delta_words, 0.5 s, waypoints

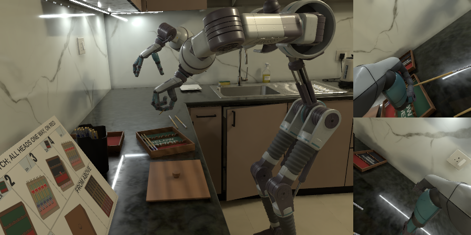R -164 217 1690, 0 100 0, -98 0 -18, 119, tips 21 -14 152, 30 130 154, 6 130 154. L -77 357 1353, -7 99 -13, 97 10 22, 0, tips 24 -49 133, 28 -66 135, 9 -55 81. Base. Camera 1284, -1 28 96, 100 4 0

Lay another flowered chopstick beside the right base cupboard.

R right 0 tipaway 0i500500500m500500500 L right 20 down 81 away 79 tipaway 6 ccw 2 tipright 4 open 1t501497499i500502499m500501501 B500500500
